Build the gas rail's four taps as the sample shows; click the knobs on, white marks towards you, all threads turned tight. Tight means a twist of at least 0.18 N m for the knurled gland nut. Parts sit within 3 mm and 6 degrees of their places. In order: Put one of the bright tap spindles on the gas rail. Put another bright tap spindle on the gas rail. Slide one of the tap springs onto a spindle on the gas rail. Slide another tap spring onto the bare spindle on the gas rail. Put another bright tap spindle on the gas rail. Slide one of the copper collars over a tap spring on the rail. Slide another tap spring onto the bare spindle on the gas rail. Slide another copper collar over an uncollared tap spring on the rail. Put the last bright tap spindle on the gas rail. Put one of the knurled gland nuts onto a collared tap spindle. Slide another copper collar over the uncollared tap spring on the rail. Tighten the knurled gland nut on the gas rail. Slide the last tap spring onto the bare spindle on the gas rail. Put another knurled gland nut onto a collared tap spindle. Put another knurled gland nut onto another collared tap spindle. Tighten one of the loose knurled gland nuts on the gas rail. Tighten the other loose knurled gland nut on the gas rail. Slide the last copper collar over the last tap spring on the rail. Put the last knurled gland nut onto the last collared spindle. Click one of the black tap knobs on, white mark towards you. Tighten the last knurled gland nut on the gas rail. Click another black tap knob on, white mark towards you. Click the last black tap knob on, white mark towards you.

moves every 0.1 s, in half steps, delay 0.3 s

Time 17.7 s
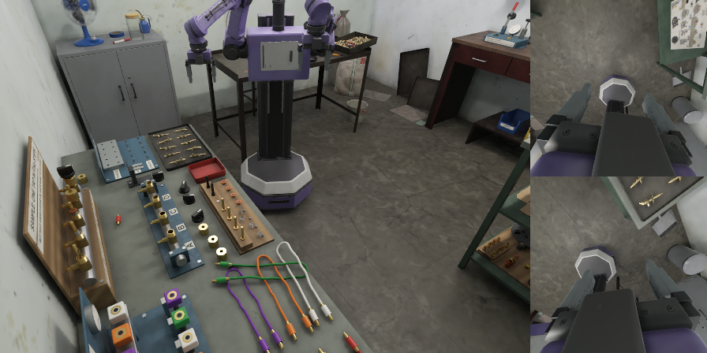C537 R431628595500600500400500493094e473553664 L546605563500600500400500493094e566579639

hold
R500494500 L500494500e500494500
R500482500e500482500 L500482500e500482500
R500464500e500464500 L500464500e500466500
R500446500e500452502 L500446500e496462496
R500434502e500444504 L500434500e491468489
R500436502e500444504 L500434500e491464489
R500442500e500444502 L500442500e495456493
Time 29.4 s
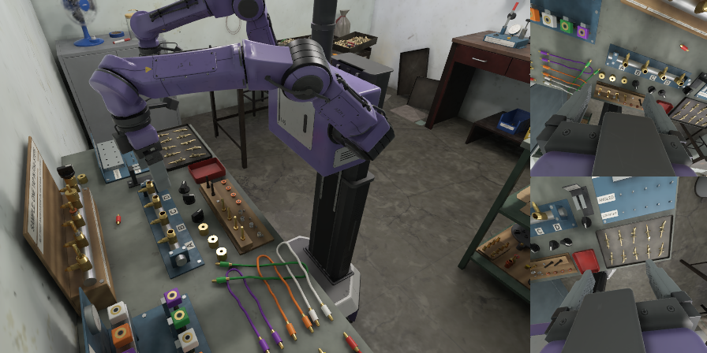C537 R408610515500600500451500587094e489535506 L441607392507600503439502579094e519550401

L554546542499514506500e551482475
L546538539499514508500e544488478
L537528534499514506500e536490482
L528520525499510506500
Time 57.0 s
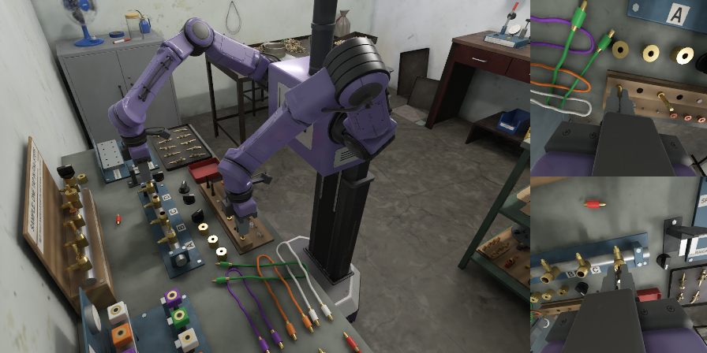C537 R407651448500600500451501587011e446563515 L485662402500600500451500587006e539546385

hold
hold
R500500500
R502496500 L500498500
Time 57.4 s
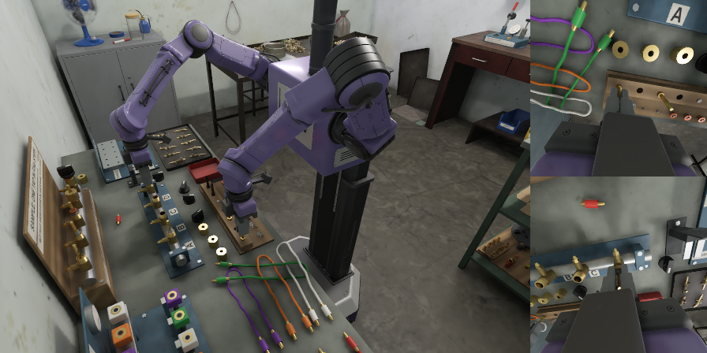C537 R407654448500600499451501587013e445564514 L485662402500600500451500587006e539546385

R502480500 L500486500
R500460500 L500472500e523496492
R500440500 L500456500e533490493
R506430503e512474517 L496448504
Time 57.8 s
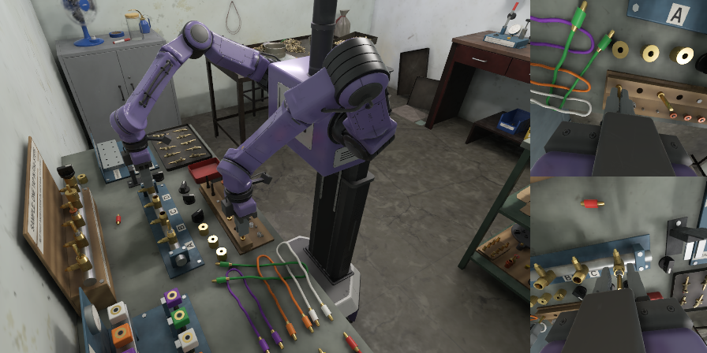C537 R407654448500600500451501587030e445564514 L484662402500600500451500587006e539546385

R537440508e519462526 L466446515
R575460518e527452535 L431448529
R606480523e534444538 L399450542
R620494526e538444538 L384452550
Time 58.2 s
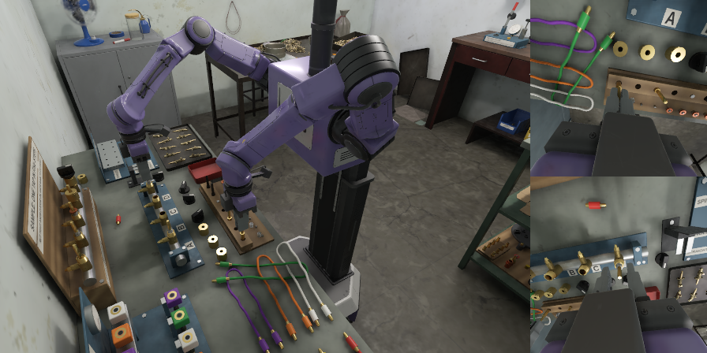C537 R407646448500600499451501587030e447561516 L484656402500600500451500587006e544545384

R626504527e539448532 L378454552
R630512527e540454524 L378456552502500502500
R630522527e539460516 L376458552
R626530527e537468508 L376462552
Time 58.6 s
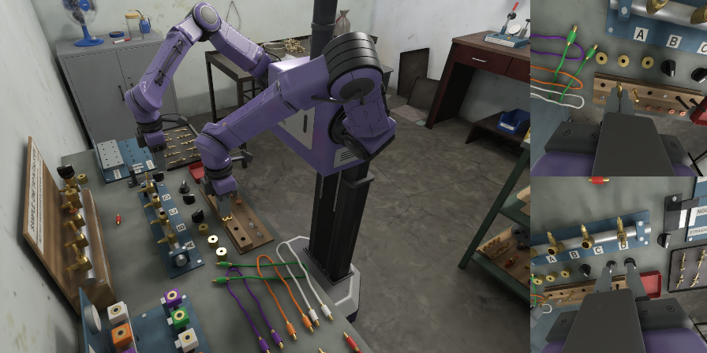C537 R422641451500600499451501587030e452552522 L470647408501600500451501587006e536545389

R622542527e535474496 L374468553
R616554526e532480481 L372474553
R606570523e526488464 L372486553
R590580519e519496450 L376498550
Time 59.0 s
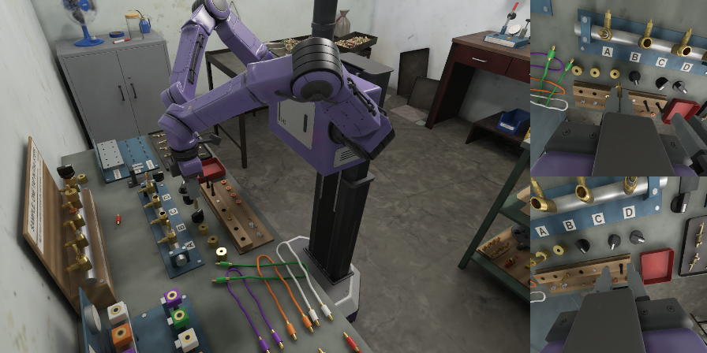C537 R444644455500600499451500587030e459544525 L449639417501600501451500587006e522549397

R565574515e512504447 L401512540
R541558510e506508456 L431520527
R521538506e503508472 L460520516
R512520501e500506484 L479514506
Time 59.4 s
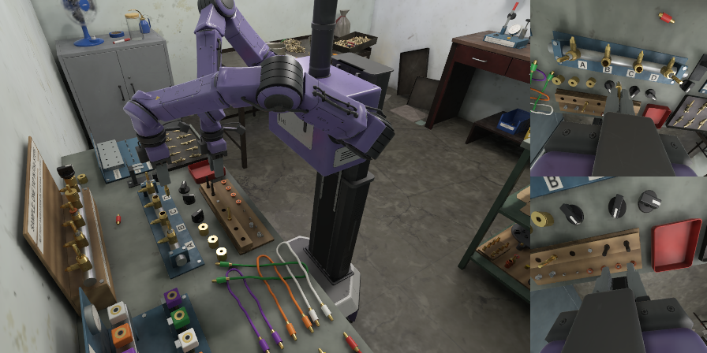C537 R463654459500600500451500587030e464542520 L428636426501600501451500587006e506561408

R506508501e499504492
Re498502498
hold
hold
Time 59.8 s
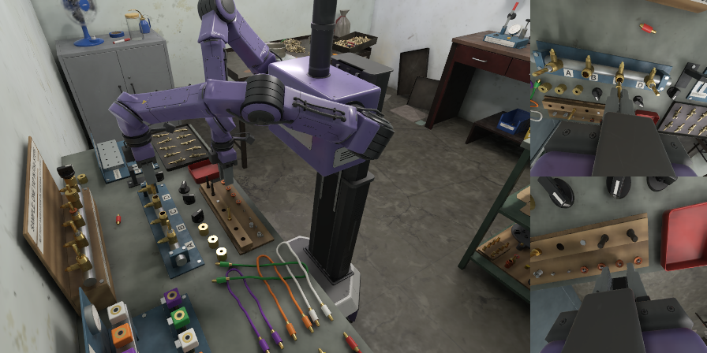C537 R468663460500600500451500587030e465543514 L418639430500600501451500587006e500571415

hold
R500500500
hold
L500500500
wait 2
R502514502 L500508502
R502530504 L502518504
R501542506 L502522502
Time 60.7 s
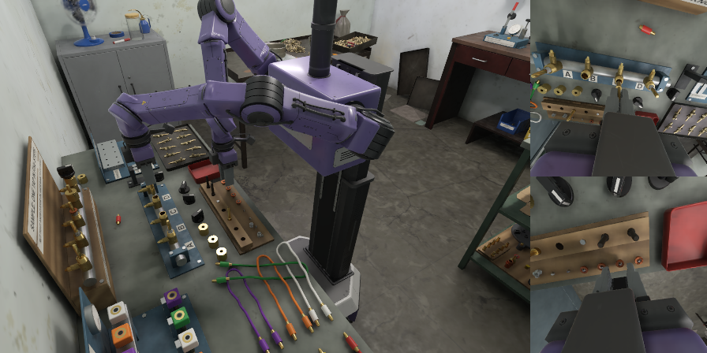C537 R468663460500600499451501587030e465543514 L418640430500600501451500587006e499572415

R500542502 L502520500
R500534500 L500512500
R502522500
R500512500
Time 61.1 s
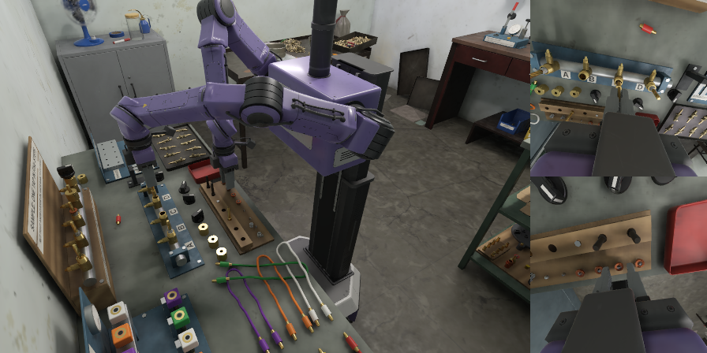C537 R468668461500600500451501587030e465544511 L418642431500600501451500587006e499572415

R500504500
hold
hold
R500500500500500500470
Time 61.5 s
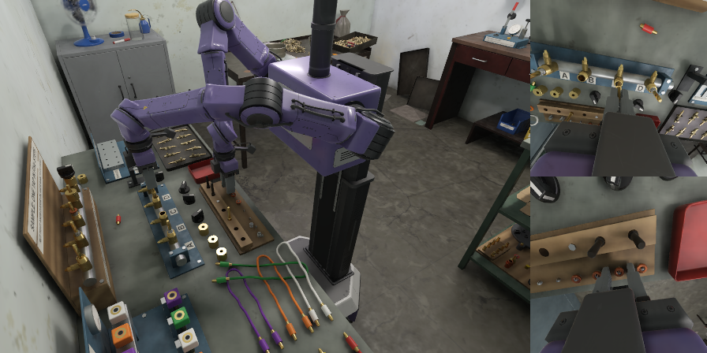C537 R468672461500600500451501587030e465546507 L418643431500600501450500587006e499573415

hold
hold
hold
hold
hold
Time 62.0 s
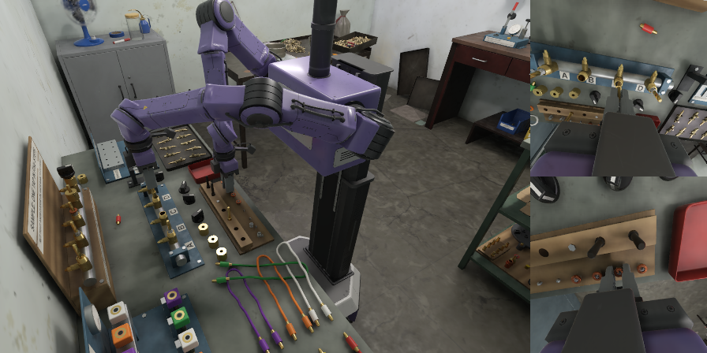C537 R468672461500600499451501587016e465546506 L418643431500600501451500587006e499573415

L500510500
L500520500
L502528500
L500528500
L500522500
L500516500
hold
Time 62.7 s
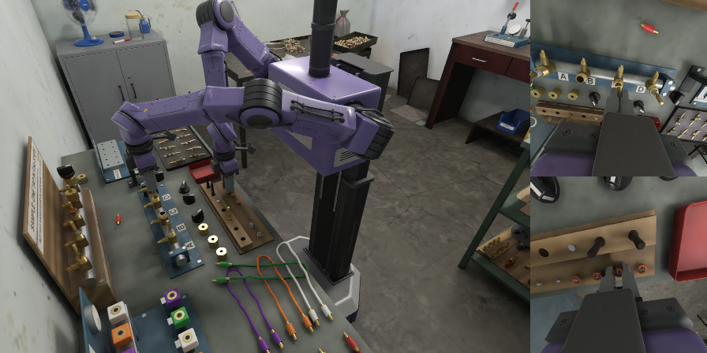C537 R468672461500600500451501587016e465546506 L418646431500600501451500587006e498574415

L500504500500500500516
hold
R500500500
hold
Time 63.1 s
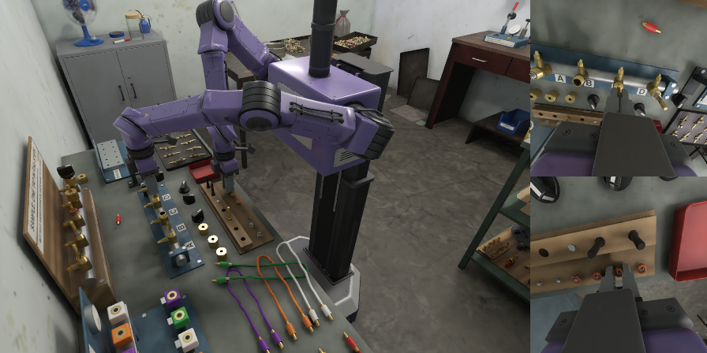C537 R468672461500600499451501587016e465546506 L418649431500600501451500587006e498575415

L502498500
L502488500
R500498500 L500476500
R500484500 L500462500
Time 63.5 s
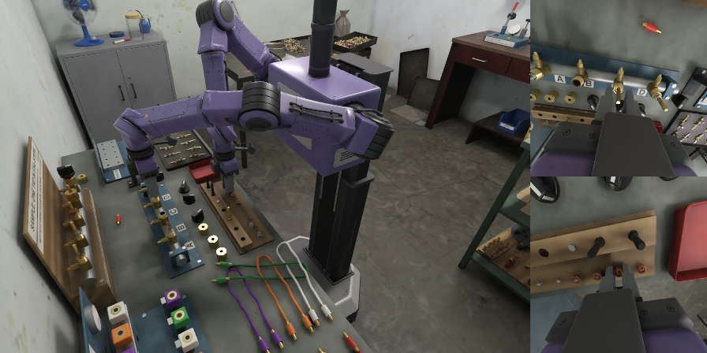C537 R468672461500600499451501587016e465546506 L418650431500600501451500587022e498575415

R498466500 L504454498
R488434499e498478558 L535450494500508500500
R474406495e494476578 L572452487500516500500
R453390489e489480587 L607460481500524500500
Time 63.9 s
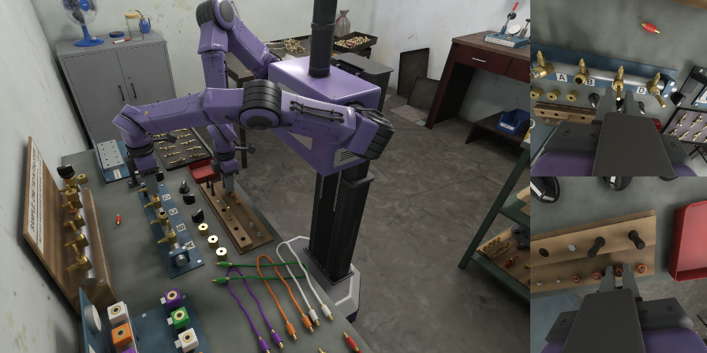C537 R468671461500600500451501587016e465546507 L418646431500600501451500587022e498574415

R433390485e488490577 L625470481500526500500e590402431
R411402481e482502560 L633482478500526500500
R394414477e478510540 L635494478500526498500
R380432474e472520517 L635504478500526498500
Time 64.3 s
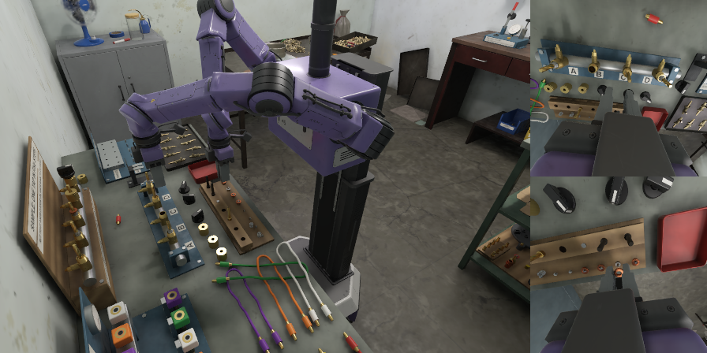C537 R464658460500600499451501587016e464542519 L427638429500600500457500590022e506561410

R374448473e468526501 L635516478500526498500
R370462473e463534486 L633526478500526498500
R366472472e460540476 L629538477500526498500
R364484470e459546466 L623554478500526498500
